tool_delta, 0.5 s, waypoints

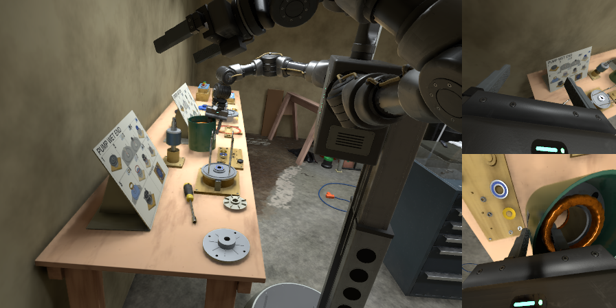R -48 466 1383, -14 99 -1, -99 -14 -6, 42. L -85 38 548, -81 50 31, 44 17 88, 110. Base. Camera 575, 4 39 92, 99 -10 0

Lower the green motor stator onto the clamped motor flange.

R502504476490499500489 L502501502500500500500 B500500500
